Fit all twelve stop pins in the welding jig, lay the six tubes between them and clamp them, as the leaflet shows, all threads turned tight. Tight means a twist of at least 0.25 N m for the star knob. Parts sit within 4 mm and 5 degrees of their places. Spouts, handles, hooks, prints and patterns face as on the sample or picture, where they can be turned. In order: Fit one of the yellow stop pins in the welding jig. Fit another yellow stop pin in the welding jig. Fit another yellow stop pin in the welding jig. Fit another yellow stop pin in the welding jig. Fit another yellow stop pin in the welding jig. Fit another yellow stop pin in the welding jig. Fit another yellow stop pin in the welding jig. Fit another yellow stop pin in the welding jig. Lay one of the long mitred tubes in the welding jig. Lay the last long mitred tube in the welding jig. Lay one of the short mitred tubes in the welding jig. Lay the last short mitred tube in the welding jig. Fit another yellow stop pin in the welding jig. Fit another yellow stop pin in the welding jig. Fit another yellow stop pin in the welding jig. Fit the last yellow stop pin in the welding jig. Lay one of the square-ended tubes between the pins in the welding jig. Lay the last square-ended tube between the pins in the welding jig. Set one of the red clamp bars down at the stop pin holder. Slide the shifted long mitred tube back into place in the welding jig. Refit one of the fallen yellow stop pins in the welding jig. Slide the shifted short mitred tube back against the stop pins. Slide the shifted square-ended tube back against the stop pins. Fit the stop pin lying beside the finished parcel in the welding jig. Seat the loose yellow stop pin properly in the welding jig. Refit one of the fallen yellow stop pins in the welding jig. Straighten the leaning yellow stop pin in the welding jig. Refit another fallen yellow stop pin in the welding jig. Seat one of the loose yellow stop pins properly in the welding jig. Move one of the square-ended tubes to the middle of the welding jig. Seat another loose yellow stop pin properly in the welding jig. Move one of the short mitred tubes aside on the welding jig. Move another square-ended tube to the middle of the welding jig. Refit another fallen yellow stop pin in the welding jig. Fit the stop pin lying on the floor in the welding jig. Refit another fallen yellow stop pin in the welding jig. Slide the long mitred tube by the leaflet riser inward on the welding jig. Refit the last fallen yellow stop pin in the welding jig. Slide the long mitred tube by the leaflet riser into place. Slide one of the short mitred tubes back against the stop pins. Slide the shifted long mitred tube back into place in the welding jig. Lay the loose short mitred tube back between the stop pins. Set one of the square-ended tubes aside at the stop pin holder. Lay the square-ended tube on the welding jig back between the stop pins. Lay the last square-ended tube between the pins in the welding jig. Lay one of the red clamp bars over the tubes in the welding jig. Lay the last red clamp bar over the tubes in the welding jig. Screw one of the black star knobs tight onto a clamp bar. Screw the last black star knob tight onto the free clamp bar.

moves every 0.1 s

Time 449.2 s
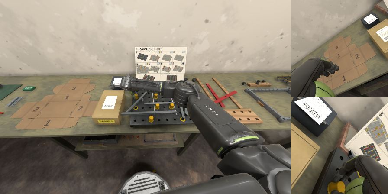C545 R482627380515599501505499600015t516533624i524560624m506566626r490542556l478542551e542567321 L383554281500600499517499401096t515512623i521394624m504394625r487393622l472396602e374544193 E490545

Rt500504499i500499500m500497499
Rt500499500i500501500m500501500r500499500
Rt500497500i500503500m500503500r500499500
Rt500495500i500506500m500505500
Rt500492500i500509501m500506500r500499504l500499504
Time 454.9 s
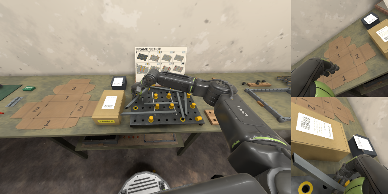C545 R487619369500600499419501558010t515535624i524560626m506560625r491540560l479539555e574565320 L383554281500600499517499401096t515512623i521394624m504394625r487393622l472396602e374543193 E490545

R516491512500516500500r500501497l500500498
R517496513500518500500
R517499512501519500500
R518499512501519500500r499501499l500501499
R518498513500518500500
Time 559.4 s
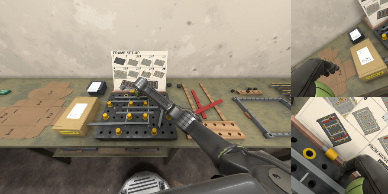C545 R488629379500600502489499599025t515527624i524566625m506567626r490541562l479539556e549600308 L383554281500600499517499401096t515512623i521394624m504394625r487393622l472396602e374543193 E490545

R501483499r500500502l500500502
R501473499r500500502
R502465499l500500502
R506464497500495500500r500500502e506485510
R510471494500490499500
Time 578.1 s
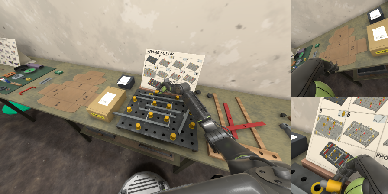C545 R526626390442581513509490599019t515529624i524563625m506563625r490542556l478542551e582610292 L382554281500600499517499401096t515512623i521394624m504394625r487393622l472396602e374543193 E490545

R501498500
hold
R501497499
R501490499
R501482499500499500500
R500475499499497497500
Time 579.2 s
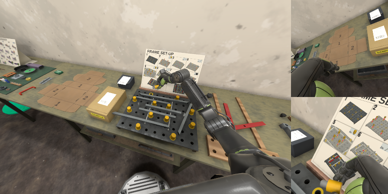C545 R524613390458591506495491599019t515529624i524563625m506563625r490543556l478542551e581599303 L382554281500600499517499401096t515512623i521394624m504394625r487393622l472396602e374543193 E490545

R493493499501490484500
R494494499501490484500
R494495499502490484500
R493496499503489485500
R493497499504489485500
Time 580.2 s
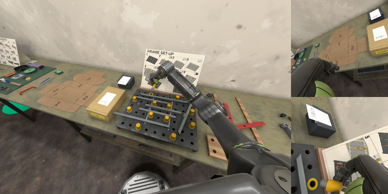C545 R518610390515598513453496588019t515529624i524563625m506563625r490543556l478542551e573588312 L382554281500600499517499401096t515512623i521394624m504394625r487393622l472396602e374543193 E490545

R493499498507490486500
R494500498508490487500
R494501498509490487500
R495502497509490486500
R495503497509490487500
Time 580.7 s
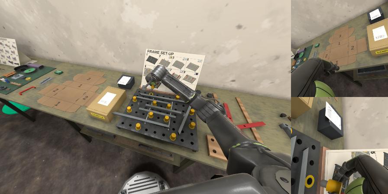C545 R515611390536588531436499577019t516529624i524563625m506563625r490543556l478542551e572587313 L382554281500600499517499401096t515512623i521394624m504394625r487393622l472396602e374543193 E490545

R495503497510490488500
R495505497510490488500
R495508497511490488500
R496512497510491490500
R497515498509492492500
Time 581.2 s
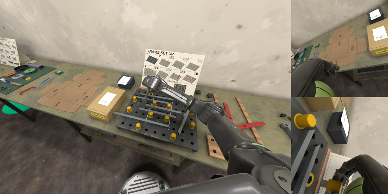C545 R512615390546571554423501564019t516529624i524563625m506563625r490543556l478542551e574590311 L382554281500600499517499401096t515512623i521394624m504394625r487393622l472396602e374543193 E490545

R499516499506495495500e503505496
R500516499
R501509499
R501503499
hold
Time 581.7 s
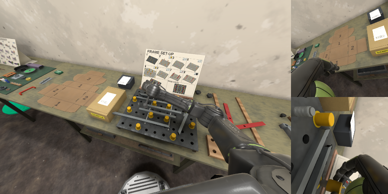C545 R512621390546565560420501561019t516529624i524563625m506563625r490543556l478542551e574592310 L382554281500600499517499401096t515512623i521394624m504394625r487393622l472396602e374543193 E490545

hold
R501501498502500499500
R501503497503500498500
R500505497502500498500
R500504499
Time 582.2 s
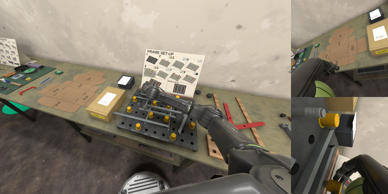C545 R512623390548563561420501561019t516529624i524563625m506563625r490543556l478542551e574594309 L382554281500600499517499401096t515512623i521394624m504394625r487393622l472396602e374543193 E490545

R501504500
R502504499
hold
hold
hold
R501500499499500500500
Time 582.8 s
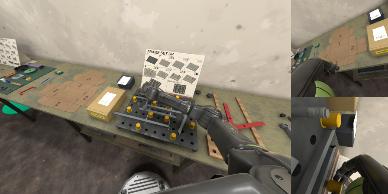C545 R512624390548562562420501561019t515529624i524563625m506563625r490543556l478542551e574594309 L382554281500600499517499401096t515512623i521394624m504394625r487393622l472396602e374543193 E490545

R501497499498500500500
hold
R502500499499500501500
R502502499
R501503499
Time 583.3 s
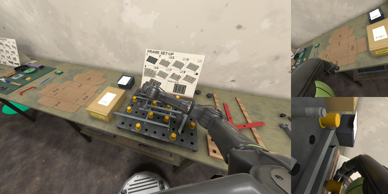C545 R512623390547564561420502560019t515529624i524563625m506563625r490543556l478542551e574594309 L382554281500600499517499401096t515512623i521394624m504394625r487393622l472396602e374543193 E490545

R501503499
hold
hold
R501500498
R501498498
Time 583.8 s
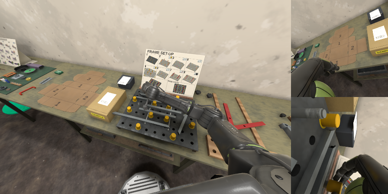C545 R511623390547564561420502560019t515529624i524563625m506563625r490543556l478542551e574594309 L382554281500600499517499401096t515512623i521394624m504394625r487393622l472396602e374543193 E490545

R502497499501500500500
R502497499503499500500
R501497499505498501500
R501497499505499501500
R501498500
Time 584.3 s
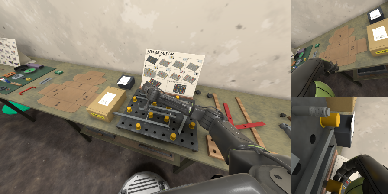C545 R512623390546561565420498559019t516529624i524563625m506562625r490543556l478542551e575595308 L382554281500600499517499401096t515512623i521394624m504394625r487393622l472396602e374543193 E490545

hold
hold
hold
R501499499499500499500
R501499499498501499500
R501501500498501499500
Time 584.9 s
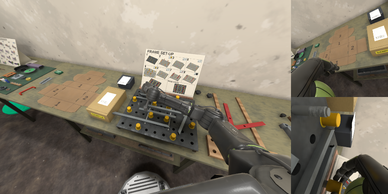C545 R512623390547561564420499560019t516529624i524563625m506562625r490543556l478542551e575595308 L382554281500600499517499401096t515512623i521394624m504394625r487393622l472396602e374543193 E490545

R501502500
R501503499
R501503499
hold
hold
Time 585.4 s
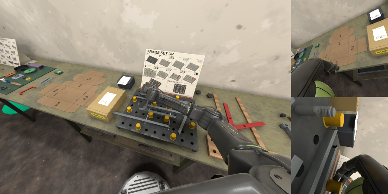C545 R512625390548561563420500560019t516529624i524563625m506562625r490543556l478542551e574595308 L382554281500600499517499401096t515512623i521394624m504394625r487393622l472396602e374543193 E490545

hold
R501502499
R501505499
R501506499t500517495i498491497
R501505499
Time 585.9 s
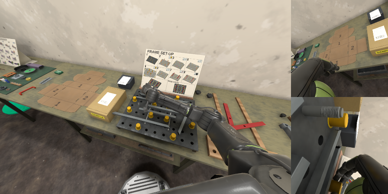C545 R512627390548561563420500560019t515529624i523563625m506562625r490543556l478542551e574596308 L382554281500600499517499401096t515512623i521394624m504394625r487393622l472396602e374543193 E490545

R501503499
hold
hold
Rt500509498i499496499m500496498
Rt501500500i501500500m500499500
Rt500498500i500502500m500502500
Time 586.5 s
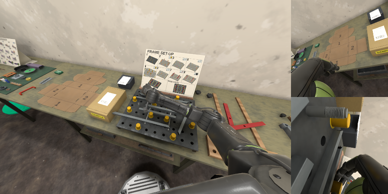C545 R512628390548561563420500560021t515527624i523564625m506563625r490543556l478542551e574596308 L382554281500600499517499401096t515512623i521394624m504394625r487393622l472396602e374543193 E490545

Rt500496500i500504500m500504500
Rt500496500i499504500m500504500
Ri500503500
Rt500499500i500502500m500504500r500498503l500500502
Rr500498506l501498505
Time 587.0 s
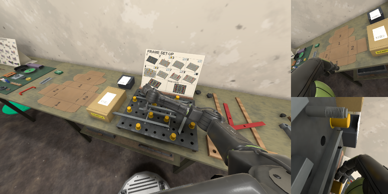C545 R512628390548561563420500560030t515524624i523568625m506569625r490541557l478542552e574596308 L382554281500600499517499401096t515512623i521394624m504394625r487393622l472396602e374543193 E490545

R501495499i501501500r500498506l500498503
R501487499r500500503l501498505
R502479499499502501500r500500502l500500503
R504473499497505503500i500501500r500500502
R506475497495509505500r500499503l500500502e497489508
